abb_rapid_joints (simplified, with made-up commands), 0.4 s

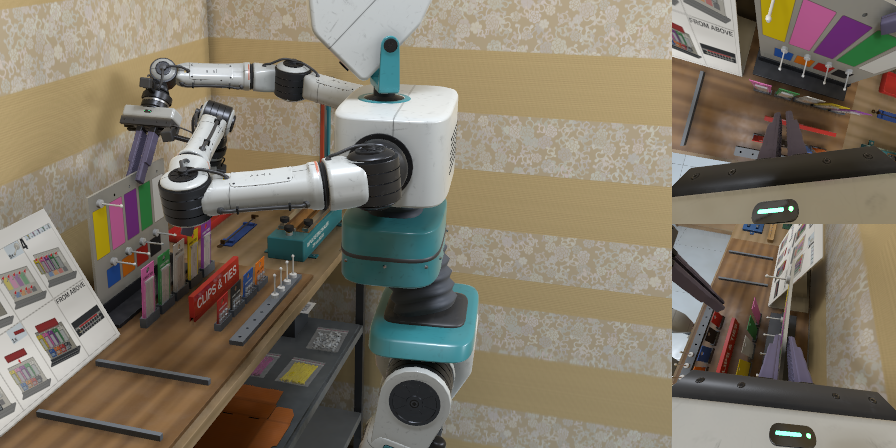R joints 100 22 -100 43 -45 77 -68, 644 -99 1078, 6 61 -79, 100 -10 0, 13. L joints 84 20 -76 105 69 -95 100, 478 16 1012, 32 -9 -94, 29 -94 19, 9. Torso joints 393. Base. Camera -162 1564 1623, 19 -92 -34, -98 -21 1
T_ROB_R: MoveAbsJ [100.2,22.3,-100.0,43.1,-44.8,76.8,-67.6], v10, fine, tool0;
T_ROB_R: g_MoveTo 13.0;
T_ROB_L: MoveAbsJ [84.0,20.1,-76.2,105.4,69.3,-95.1,100.4], v10, fine, tool0;
T_ROB_L: g_MoveTo 9.0;
Set_torso [392.7];
Set_base [0.0,0.0,0.0];

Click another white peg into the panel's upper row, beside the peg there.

T_ROB_R: MoveAbsJ [100.4,22.7,-100.0,42.8,-44.9,77.6,-67.8], v20, fine, tool0;
T_ROB_L: MoveAbsJ [74.9,18.1,-72.7,99.4,80.0,-92.8,108.9], v300, fine, tool0;
T_ROB_L: g_MoveTo 9.5;
Set_base [0.0,0.1,0.0];
